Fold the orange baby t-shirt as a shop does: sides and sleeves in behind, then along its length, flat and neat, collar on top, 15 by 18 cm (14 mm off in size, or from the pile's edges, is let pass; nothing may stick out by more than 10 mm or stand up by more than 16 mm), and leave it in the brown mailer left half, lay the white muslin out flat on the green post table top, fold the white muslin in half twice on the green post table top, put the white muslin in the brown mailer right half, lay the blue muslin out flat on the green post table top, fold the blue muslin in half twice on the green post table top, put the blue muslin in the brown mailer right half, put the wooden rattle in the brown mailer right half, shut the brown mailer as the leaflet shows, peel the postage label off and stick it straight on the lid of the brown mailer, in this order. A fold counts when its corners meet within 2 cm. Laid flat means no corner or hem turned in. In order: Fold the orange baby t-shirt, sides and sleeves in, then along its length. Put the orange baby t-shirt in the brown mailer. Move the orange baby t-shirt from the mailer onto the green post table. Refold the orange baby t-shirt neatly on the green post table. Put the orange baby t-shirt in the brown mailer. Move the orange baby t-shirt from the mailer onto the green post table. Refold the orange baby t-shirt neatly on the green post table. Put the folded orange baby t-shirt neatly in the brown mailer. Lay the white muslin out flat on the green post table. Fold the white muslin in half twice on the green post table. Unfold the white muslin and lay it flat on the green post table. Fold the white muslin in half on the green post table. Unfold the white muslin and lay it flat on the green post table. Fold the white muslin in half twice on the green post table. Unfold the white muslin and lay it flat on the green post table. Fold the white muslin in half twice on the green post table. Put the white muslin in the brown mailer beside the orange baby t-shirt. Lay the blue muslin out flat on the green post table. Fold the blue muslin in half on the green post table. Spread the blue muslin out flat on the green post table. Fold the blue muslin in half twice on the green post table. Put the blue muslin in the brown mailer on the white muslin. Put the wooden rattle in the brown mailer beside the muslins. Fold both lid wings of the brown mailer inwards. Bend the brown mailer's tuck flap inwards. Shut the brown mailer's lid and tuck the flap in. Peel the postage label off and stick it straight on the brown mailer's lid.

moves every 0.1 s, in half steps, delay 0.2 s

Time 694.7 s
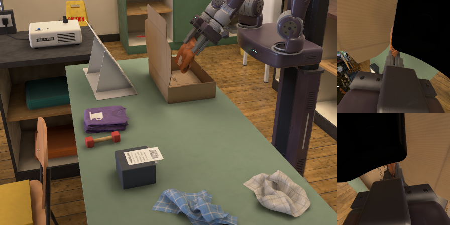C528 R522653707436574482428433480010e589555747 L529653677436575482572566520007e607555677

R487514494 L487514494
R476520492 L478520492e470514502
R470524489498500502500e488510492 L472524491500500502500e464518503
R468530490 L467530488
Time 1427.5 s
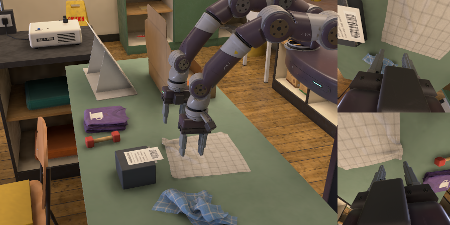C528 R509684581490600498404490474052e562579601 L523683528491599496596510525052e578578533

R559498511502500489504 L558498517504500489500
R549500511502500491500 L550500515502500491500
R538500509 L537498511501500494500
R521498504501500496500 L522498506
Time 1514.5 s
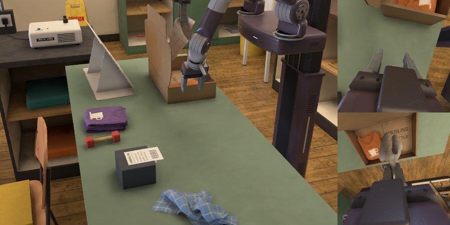C528 R518630724499600500474500597012e572534744 L524673628490593536597501525059e567566629

hold
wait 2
B500503500
B500510500
B501519500
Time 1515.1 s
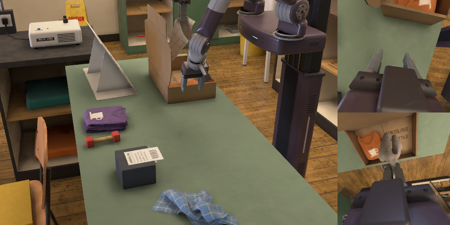C528 R518630724499600500474500597012e572534743 L524673628490593536597501525059e567566628

B501527500
B502536500
R503498495 B502543500
B502550499
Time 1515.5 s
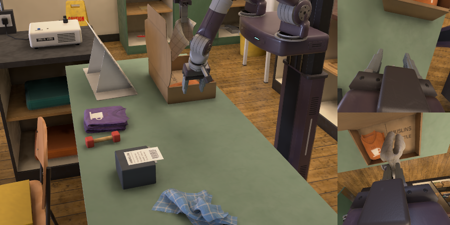C528 R519630715499600500474500597012e575534732 L526673619490593536597501525059e570566617

B502556499
B503560500
B503564500
B503567500
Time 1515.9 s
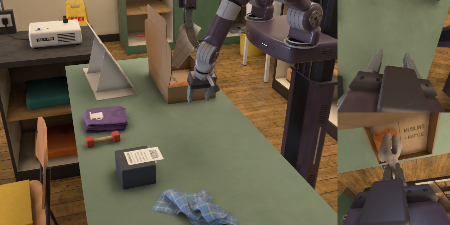C528 R524630693499600500474500597012e580534708 L531673596490593536597501525059e574566593

B503568500
B503567499
B502566499
B502565500
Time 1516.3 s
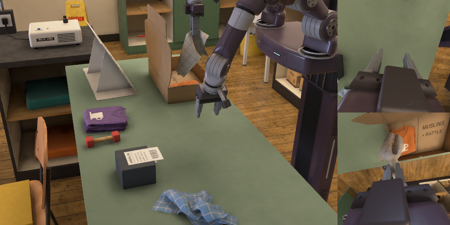C528 R530630663499600500474500597012e586534679 L537673566490593536597501525059e580566564

B503562500
B503556500
B502550500
B502544499
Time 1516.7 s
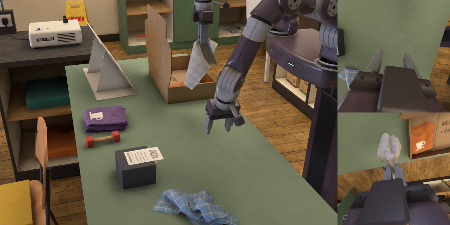C528 R536630635499600500475500597012e591534652 L543673539490593536597501525059e586566537

B502537499
B501529500
B500521500
B500512500
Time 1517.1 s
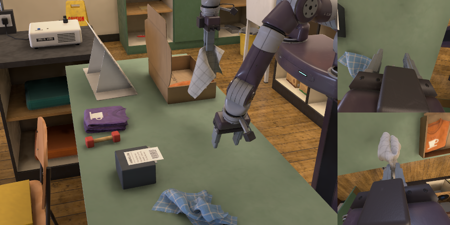C528 R540630618499600500475500597012e595534636 L546673521490593536597501525059e589566521

hold
hold
B500500500
hold
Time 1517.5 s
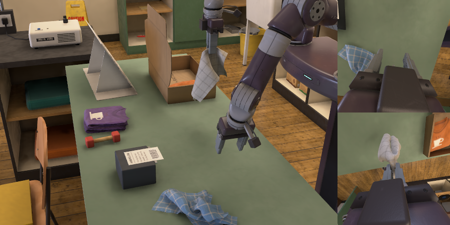C528 R541630613499600500475500597012e596534633 L547673517490593536597501525059e590566518

hold
hold
hold
hold
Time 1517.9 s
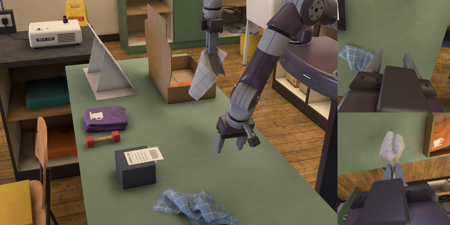C528 R541630613499600500475500597012e596534632 L547673517490593536597501525059e590566518

hold
hold
hold
hold
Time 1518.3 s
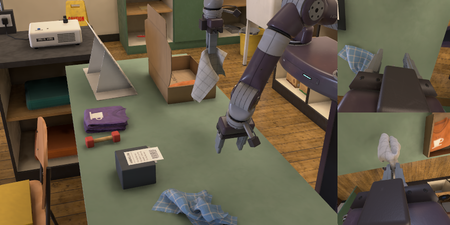C528 R541630614499600500475500597012e596534632 L547673517490593536597501525059e590566518

L503496516504500501503
L504494532511500502500
L504490544515500503500
L506488554517500505500
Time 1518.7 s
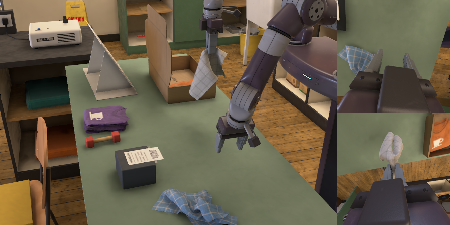C528 R541630613499600500475500597012e596534632 L547673519490592538597501525062e590566518

L508488564522500506500
L507486572524500508504
L505486572524500508500
L507486572525500505500
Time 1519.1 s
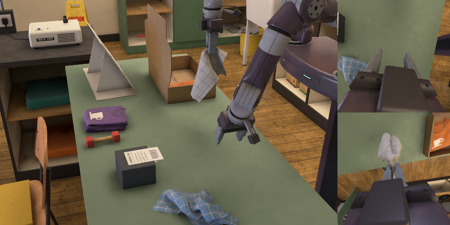C528 R541630614499600500475500597012e596534632 L548671532486585551597501525066e590565521

L507484572525500505500
L507484572524500508503
L508486566524500508500
L507486558522500506500
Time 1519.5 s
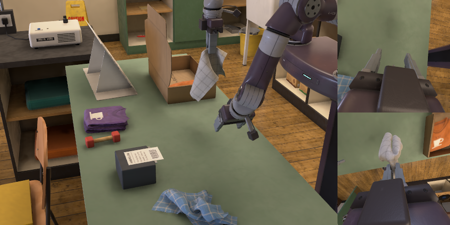C528 R541630614499600500475500597012e596534632 L549668547483574565597501525069e590566524

L505488548517502505500
L505492536513502504500
L504496520
hold
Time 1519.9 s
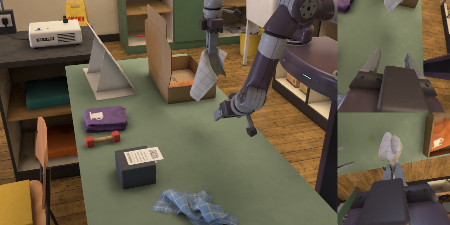C528 R541630614499600500475500597012e596534632 L550666559480563575597501524069e588568527

hold
hold
hold
hold
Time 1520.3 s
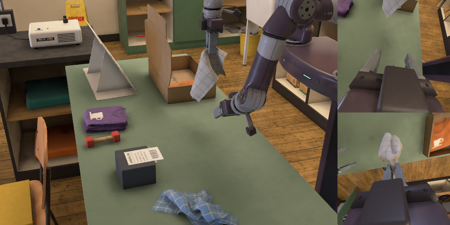C528 R541630614499600500475500597012e596534632 L550666561480562576597501524069e588568527

hold
hold
hold
hold
hold
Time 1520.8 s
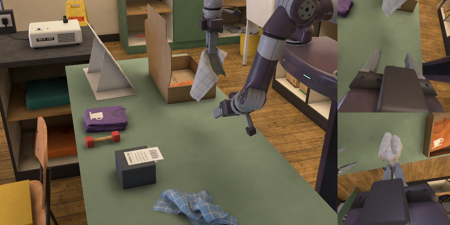C528 R541630614499600500475500597012e596534632 L550666561480562576597501524069e588568527

R501500494 L502498491498500500500
R497504486 L500498480494500499500
R496506480 L500496467491500498500
R493508475 L500496459489500498497
R492510471 L503496453487500498500
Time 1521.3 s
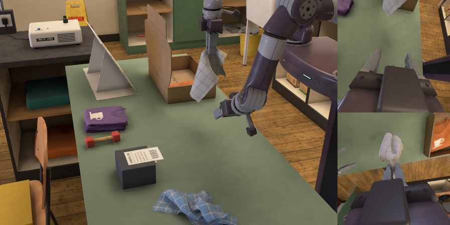C528 R540631612499600500475500597012e594535631 L550666557481564574597501524069e589567525

R492510469 L503494451485502497500
R492510467 L503494449485502497500
R492510467 L503496449485500497500
R492512467 L501496449485500497496
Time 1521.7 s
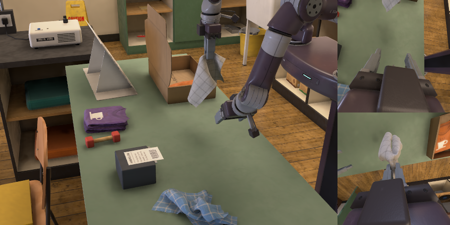C528 R538633605499600500475500597012e591537627 L550665547482571568597502524069e592564522

R492512467 L501496449487500496494
R490512467 L501496451487500494500
R491514465 L499498453485500497500
R491514463 L498500456485500497500
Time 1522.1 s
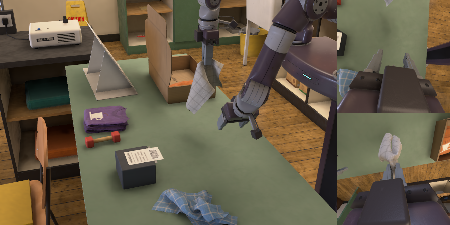C528 R536636597500600500475500597012e587541622 L550664535484578560597501524060e594562519

R491514461 L498500456487500496496
R491516461 L496500456487500498500
R490518459 L496500458487500498500
R490520459 L495500460489500496500
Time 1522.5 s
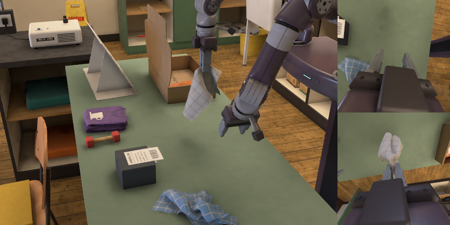C528 R533640588500600500475500597012e583545617 L550664524486584552597502524056e594562517

R492520457 L493500461489500496496
R490520457 L493500461487500498500
R490520459 L493500463487500498500
R493518463 L493500465489500498500
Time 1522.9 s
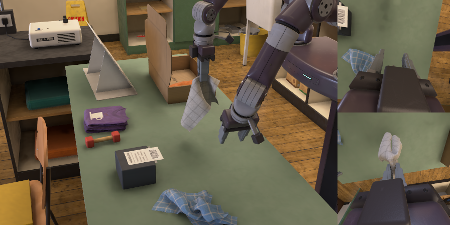C528 R531645578500600500475500597012e579551610 L548665514488589545597501524052e594563515

R493516465 L494500469489500498500
R495512472 L496498476491500498500
R497510482 L497498482494500499497
R501512494 L500498492
